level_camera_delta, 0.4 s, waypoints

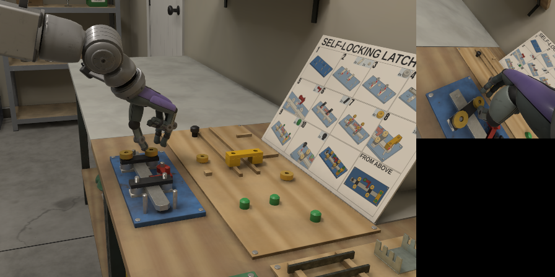R -107 315 811, 0 100 -1, 72 0 69, 27, tips 12 27 121, 25 68 122, 5 69 122, -8 28 65, -17 30 57. Base. Camera 376, 1 35 94, 100 -3 0

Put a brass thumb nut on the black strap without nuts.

R559487512500475500507t502496501i499505501m500502500r499501508l500501511 B500500500
